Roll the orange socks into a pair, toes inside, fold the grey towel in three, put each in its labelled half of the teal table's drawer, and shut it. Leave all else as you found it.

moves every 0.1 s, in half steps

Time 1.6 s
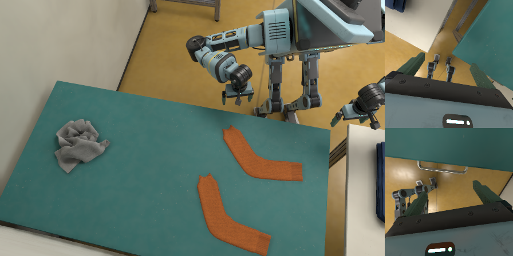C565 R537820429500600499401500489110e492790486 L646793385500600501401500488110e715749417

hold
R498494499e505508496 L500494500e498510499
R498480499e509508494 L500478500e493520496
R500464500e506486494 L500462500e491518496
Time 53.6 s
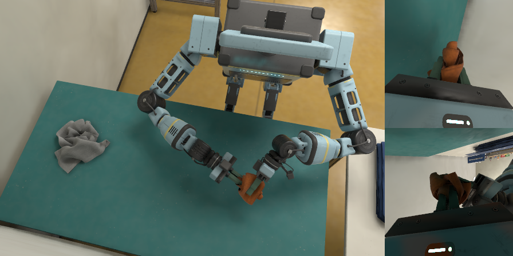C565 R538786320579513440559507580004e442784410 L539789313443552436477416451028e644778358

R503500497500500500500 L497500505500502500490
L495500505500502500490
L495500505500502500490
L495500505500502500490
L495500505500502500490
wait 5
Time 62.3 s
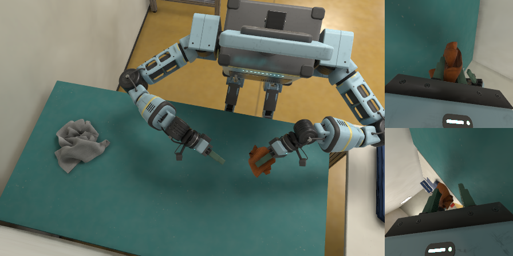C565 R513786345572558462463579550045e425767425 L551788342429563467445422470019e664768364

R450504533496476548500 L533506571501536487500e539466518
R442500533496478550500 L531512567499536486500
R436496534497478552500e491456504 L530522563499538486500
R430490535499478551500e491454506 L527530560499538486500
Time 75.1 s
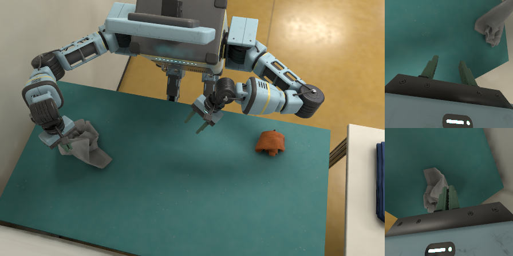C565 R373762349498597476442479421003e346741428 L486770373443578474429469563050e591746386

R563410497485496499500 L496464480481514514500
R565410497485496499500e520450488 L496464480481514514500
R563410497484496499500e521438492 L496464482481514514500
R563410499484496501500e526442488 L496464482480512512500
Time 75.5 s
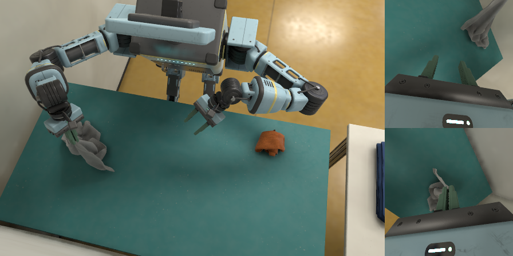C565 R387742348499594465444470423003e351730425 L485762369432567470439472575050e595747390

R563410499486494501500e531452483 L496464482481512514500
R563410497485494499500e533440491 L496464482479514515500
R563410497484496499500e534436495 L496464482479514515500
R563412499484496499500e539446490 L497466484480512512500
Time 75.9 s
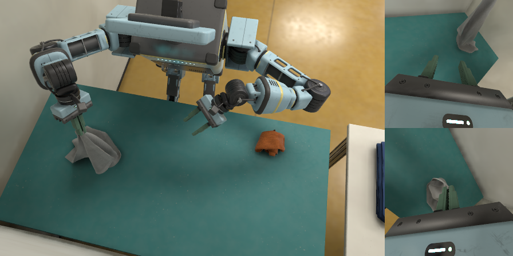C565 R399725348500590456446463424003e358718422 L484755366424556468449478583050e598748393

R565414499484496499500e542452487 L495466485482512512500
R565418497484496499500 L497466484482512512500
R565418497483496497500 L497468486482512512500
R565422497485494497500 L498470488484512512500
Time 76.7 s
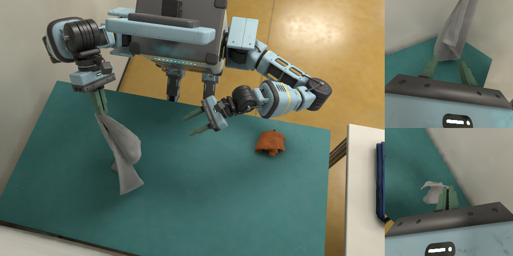C565 R428688346507577436450448431003e379699418 L483740360410533471468494594050e601750396

R553436499487496499500 L500476490488508509500e503498504
R548444496487496499500 L498482492489506506500
R538454498489498498500 L499486494491506506500
R529462500493498497500 L499490496
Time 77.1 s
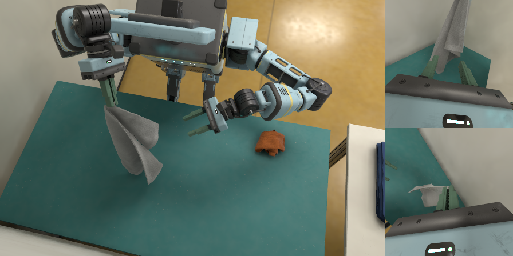C565 R438677346509572431450443434003e390693418 L483737358407527473472500596050e601750396

R516478499 L500494498498502502500
R506492499498500500500
hold
hold
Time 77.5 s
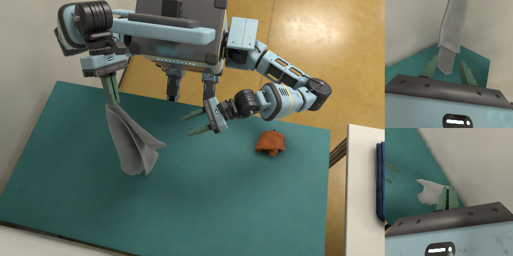C565 R439675346509571430451443435003e393691419 L482736358407526474473500596050e601750396

hold
hold
hold
hold
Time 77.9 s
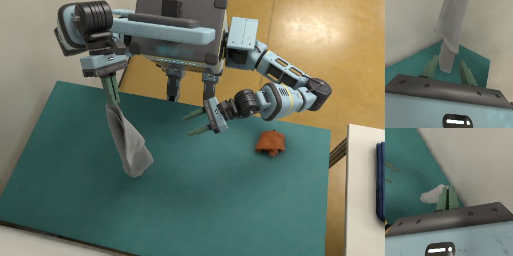C565 R439675346509571430451443435003e392691419 L482736358407526474473500596050e601750396

hold
hold
hold
hold
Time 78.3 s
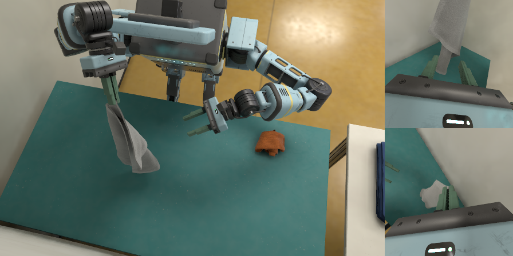C565 R439675346509571430451443435003e392691419 L482736358407526474473500596050e601750396

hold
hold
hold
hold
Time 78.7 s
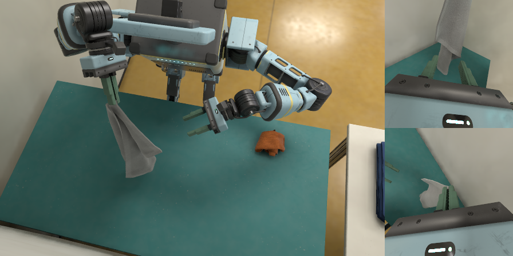C565 R439675346509571430451443435003e392691419 L482736358407526474473500596050e601750396

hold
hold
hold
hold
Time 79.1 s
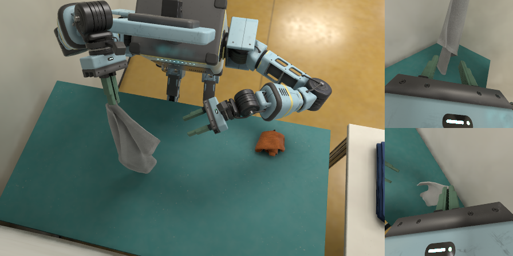C565 R439675346509571430451443435003e392691419 L482736358407526474473500596050e601750396

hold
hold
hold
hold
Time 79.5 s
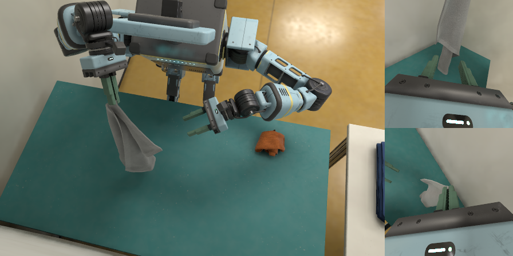C565 R439675346509571430451443435003e392691419 L482736358407526474473500596050e601750396

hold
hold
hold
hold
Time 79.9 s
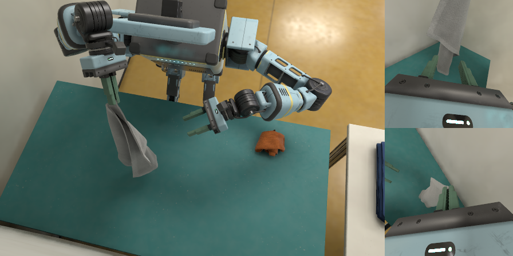C565 R439675346509571430451443435003e392691419 L482736358407526474473500596050e601750396

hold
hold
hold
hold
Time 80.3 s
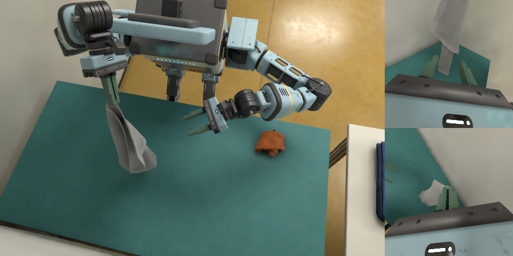C565 R439675346509571430451443435003e392691419 L482736358407526474473500596050e601750396

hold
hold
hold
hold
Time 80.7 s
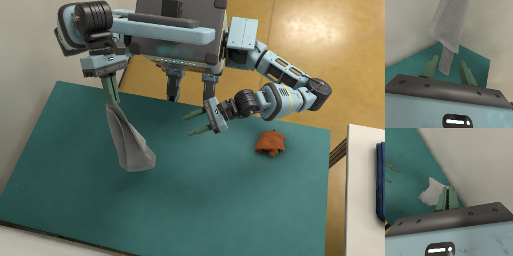C565 R439675346509571430451443435003e392691419 L482736358407526474473500596050e601750396

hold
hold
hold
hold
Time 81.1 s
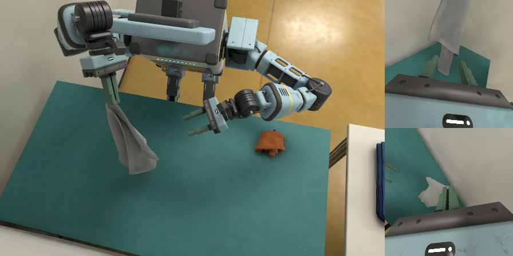C565 R439675346509571430451443435003e392691419 L482736358407526474473500596050e601750396

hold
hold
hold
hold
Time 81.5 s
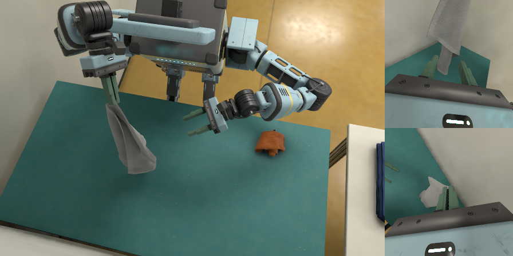C565 R439675346509571430451443435003e392691419 L482736358407526474473500596050e601750396

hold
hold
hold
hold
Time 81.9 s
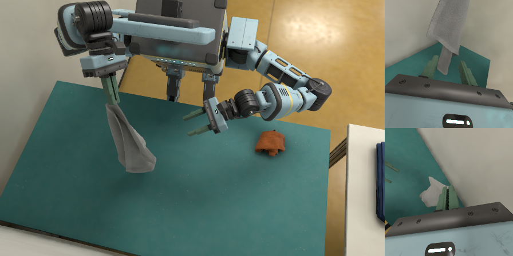C565 R439675346509571430451443435003e392691419 L482736358407526474473500596050e601750396

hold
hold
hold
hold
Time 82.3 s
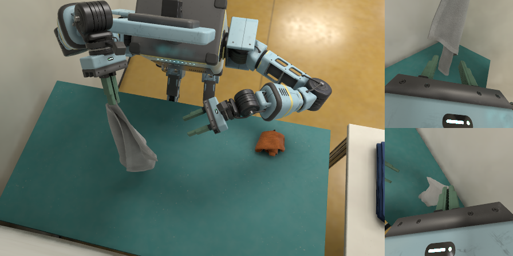C565 R439675346509571430451443435003e392691419 L482736358407526474473500596050e601750396

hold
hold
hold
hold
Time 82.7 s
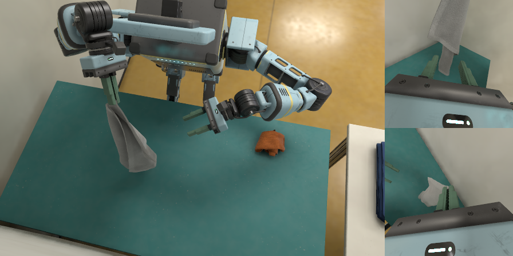C565 R439675346509571430451443435003e392691419 L482736358407526474473500596050e601750396

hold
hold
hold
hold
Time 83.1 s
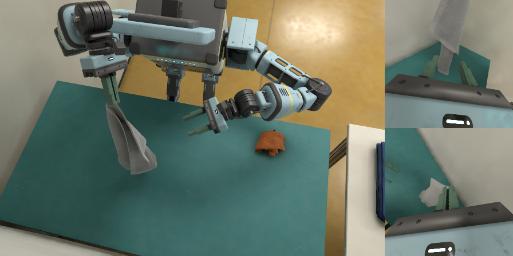C565 R439675346509571430451443435003e392691419 L482736358407526474473500596050e601750396

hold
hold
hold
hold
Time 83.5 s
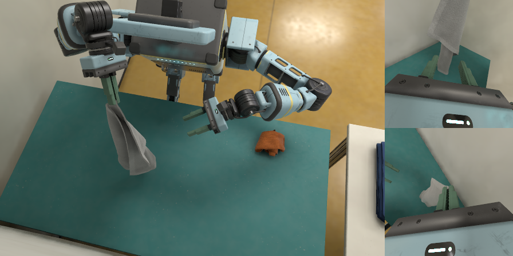C565 R439675346509571430451443435003e392691419 L482736358407526474473500596050e601750396

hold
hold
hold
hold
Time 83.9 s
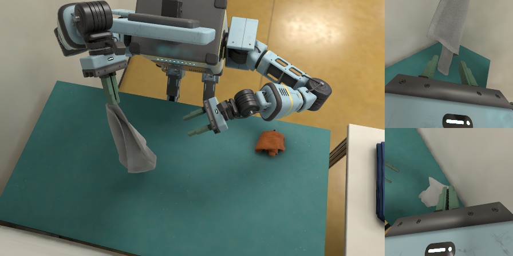C565 R439675346509571430451443435003e392691419 L482736358407526474473500596050e601750396

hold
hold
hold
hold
